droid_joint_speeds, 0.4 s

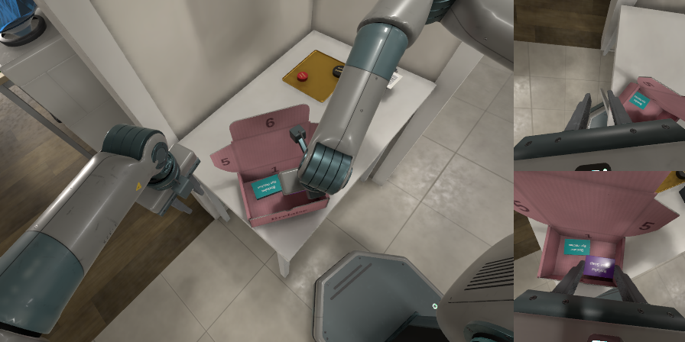R joints 104 -6 -110 113 -99 82 -39, 473 90 923, 33 -15 -93, -38 -92 1, 70. L joints 115 56 -120 111 -83 72 -105, 578 342 983, 9 -4 -99, 40 -91 8, 40. Torso joints 697. Base. Camera 267 304 1539, 44 -20 -88, -58 -81 -10

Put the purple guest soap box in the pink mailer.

[-0.01, -0.03, 0.01, -0.05, 0.01, 0.00, -0.02, 0.48, 0.00, 0.00, 0.00, 0.00, 0.00, 0.00, 0.00, 0.69, 0.000, 0.000, 0.000, 0.000]
